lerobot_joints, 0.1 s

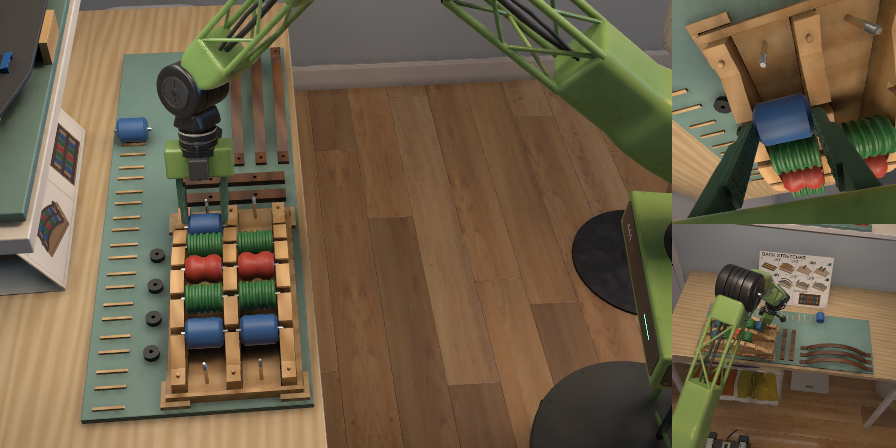R joints 7 49 93 26 46 -126, 914 -24 880, -5 32 -95, -99 -17 0, 57. Torso joints 648. Base. Camera 605 1011 2001, 5 -68 -73, -100 -9 1
{"j1.pos": 6.7, "j2.pos": 49.3, "j3.pos": 92.9, "j4.pos": 25.8, "j5.pos": 46.2, "j6.pos": -126.0, "grip.pos": 55, "t1.pos": 648.1, "forward.pos": 0.0, "left.pos": 0.0, "turn_left.pos": 0.0}

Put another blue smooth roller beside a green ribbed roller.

{"j1.pos": 6.6, "j2.pos": 49.9, "j3.pos": 92.9, "j4.pos": 25.9, "j5.pos": 45.8, "j6.pos": -126.2, "grip.pos": 45, "t1.pos": 648.1, "forward.pos": 0.0, "left.pos": 0.0, "turn_left.pos": 0.0}
